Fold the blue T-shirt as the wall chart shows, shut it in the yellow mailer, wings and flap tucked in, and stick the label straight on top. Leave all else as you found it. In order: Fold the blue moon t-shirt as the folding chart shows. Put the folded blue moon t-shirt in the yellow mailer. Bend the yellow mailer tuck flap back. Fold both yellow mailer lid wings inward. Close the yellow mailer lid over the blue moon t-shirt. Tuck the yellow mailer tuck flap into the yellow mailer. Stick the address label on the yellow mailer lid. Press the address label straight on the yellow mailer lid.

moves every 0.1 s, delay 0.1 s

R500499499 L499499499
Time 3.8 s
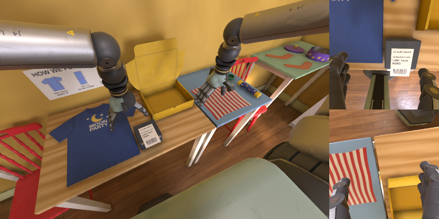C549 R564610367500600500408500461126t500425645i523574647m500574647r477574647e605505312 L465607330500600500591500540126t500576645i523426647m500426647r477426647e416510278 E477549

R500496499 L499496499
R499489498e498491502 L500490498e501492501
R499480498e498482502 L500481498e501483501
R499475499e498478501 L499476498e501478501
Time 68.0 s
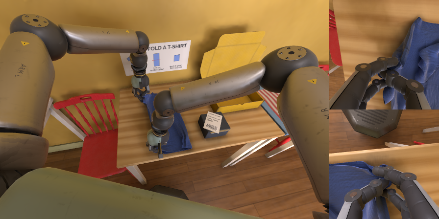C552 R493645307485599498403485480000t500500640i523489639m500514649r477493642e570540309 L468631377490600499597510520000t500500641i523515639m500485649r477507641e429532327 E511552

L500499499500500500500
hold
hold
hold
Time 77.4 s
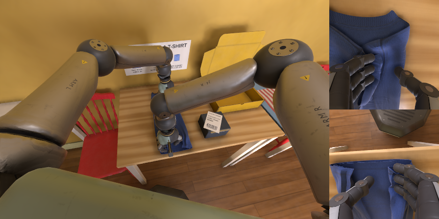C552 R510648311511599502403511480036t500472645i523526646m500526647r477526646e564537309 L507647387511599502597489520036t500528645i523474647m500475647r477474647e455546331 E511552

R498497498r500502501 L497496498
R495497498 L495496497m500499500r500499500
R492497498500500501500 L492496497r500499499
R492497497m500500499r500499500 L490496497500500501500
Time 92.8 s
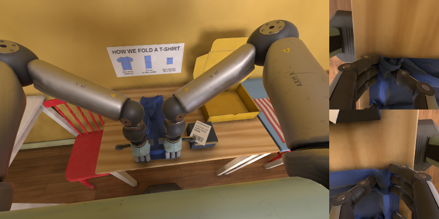C553 R512649302500600500514500401025t500476645i523515647m500519646r477517647e568536327 L479650298500600500487500599018t500521645i523487646m500485646r477482646e418539310 E494553

Rt500504500i500495500r500495500 Lt500495500i500505500m500505500r500504500
Rt500504500i500495500m500497501r500495500 Lt500495500i500506500m500506500r500505500
Rt500504500i500495500m500496500r500495500 Lt500495500i500506500m500506500r500505500
Rt500505500i500495500m500496500r500495500 Lt500494500i500506500m500507499
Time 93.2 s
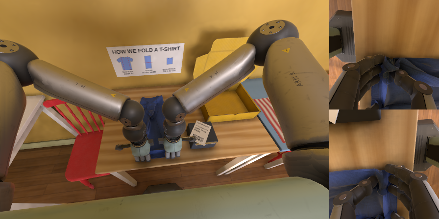C553 R512649302500600500514500401019t500479645i523510647m500515646r477513647e568536327 L479650298500600500487500599011t500518645i523492647m500489648r477486646e418539310 E494553

Ri500495500m500496500r500495500 Lt500499500i500506500m500508499r500505500
Rt500505500i500495500m500496501r500495500 Li500506499m500508499r500505500
Rt500499500i500494500m500496501r500495500 Lt500500499m500508499r500505500
Rt500499500m500496501r500494500 Li500503499m500508498r500505500
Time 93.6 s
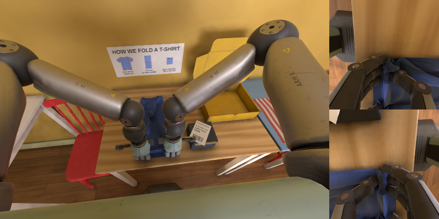C553 R512649302500600501514501401013t500481645i523504647m500511647r477508647e568535327 L479649298500600500487500599007t500518646i523498647m500493648r477491647e418539310 E494553

Rm500495500r500494500 Lm500503498r500505500
Rm500494500r500494500 Lr500506500
Rm500494500 Lr500506500
Rm500494500r500496499 Lm500503499r500506500
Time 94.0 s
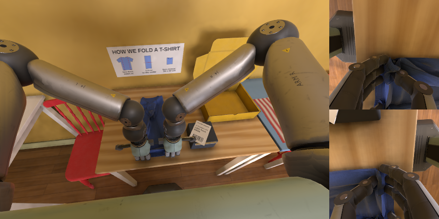C553 R512649302500600500514500401010t500479645i523501647m500507647r477503647e568535327 L479649298500600500487500599007t500519645i523499647m500494648r477495647e418539310 E494553

Rt500507498i500496499m500497499r500495498 Lt500487495i500506497m500509496r500506497
Rt500519492i500490495m500492495r500490494 Lt500476489i500512494m500515493r500511494
Rt500529486i500485492m500486493r500485492 Lt500469483i500517491m500519490r500515491
Rt500530484i500486491m500485492r500485492 Li500513493r500513493
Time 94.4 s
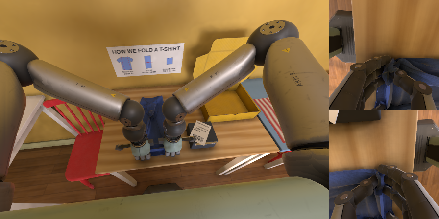C553 R512650302500600500514500401005t500483644i523495644m500506646r477498645e568536327 L479650298500600500487500599002t500514644i523507643m500494647r477500645e418539309 E494553

Ri500490494r500487493 Lm500520490r500512493
Lt500474485i500504497
Rt500526486i500499500 Li500503498
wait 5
R501499499 L499499499
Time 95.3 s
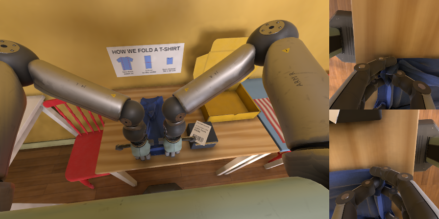C553 R512650302500600500514500401005t500485643i523485639m500507646r477497645e568536327 L479650298500600500487500599001t500513643i523512640m500493648r477500645e418539309 E494553

R501496499 L499495499
R500491500 L499490500
R500486501 L499486501
R500481503m500481491 L499481503
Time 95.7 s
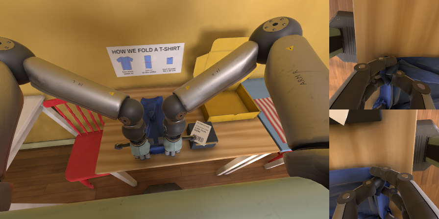C553 R512647302500600500514500401004t500487643i523485639m500509647r477497645e568534326 L479647298500600500487500599001t500512643i523512640m500493648r477500645e418538309 E494553

R500478505r500487493 L499478504e496481495
R500476507 L499476506t500476486
R499474509 L499475509
R499474511e508480493 L498475512
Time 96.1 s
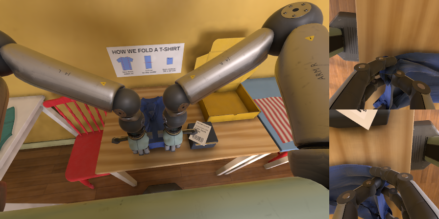C553 R511636306500600500514500401004t500487643i523485639m500509647r477497645e572525324 L479636301500600500487500599001t500512643i523512640m500493648r477500645e415528306 E494553

R498474515e509480493 L498474515
R498475518m500480491e508484493 L498475517
R498476520e507486494 L498476520
R497479522e505488495 L497479522
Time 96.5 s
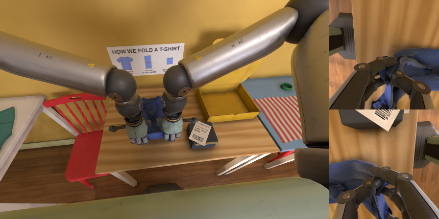C553 R511626312500600500513500401004t500487643i523485639m500509647r477497645e575519321 L478626308500600500487500599001t500512643i523512640m500493648r477500645e413522303 E494553

R497482523500500500500 L497482523
R498485523 L497485523
R498487524499500500500 L497487524499500500500
R497489526498500500500 L497489525498500500500
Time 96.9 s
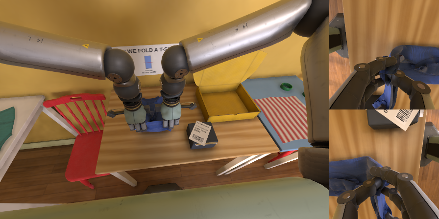C553 R509619323500600499514499401004t500487643i523485639m500509647r477497645e576515319 L476619318500600499487501599001t500512643i523512640m500493648r477500645e411518301 E494553

R497490526497500500500 L497490526497500500500
R497491525497500499500 L497491525497500500500
R498494522497500499500 L498493522497500499500
R498496519497500500500 L498495519497500499500
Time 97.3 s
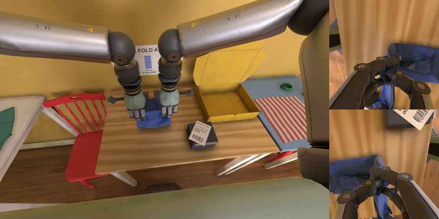C553 R508615334501600494514494401004t500487643i523485639m500509647r477497645e574514319 L475615330501600494487506599001t500511643i523512640m500493648r477500645e413517301 E494553

R498497516497500500500 L498497516497500500500e510498503
R499498511 L499498511
R500498507499500500500 L499498507499500500500
R500499503 L499499502
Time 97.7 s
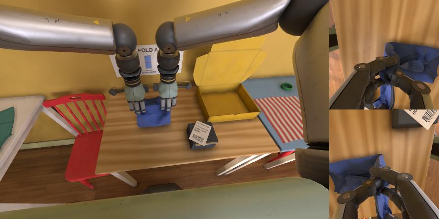C553 R507614340501600490514490401004t500487643i523485639m500510647r477497645e571514319 L474614336501600491487510599001t500511643i523512640m500492648r477500645e416516302 E494553

hold
hold
hold
hold
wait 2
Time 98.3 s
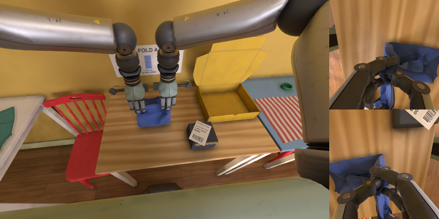C553 R507614341501599490514490401004t500488643i523485639m500510647r477497645e571515320 L474614337502599490487510599001t500511642i523512640m500492648r477500645e417516302 E494553

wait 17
L500500499e506492499
Le511482496
Le514477493
Re496498499 Le515478492
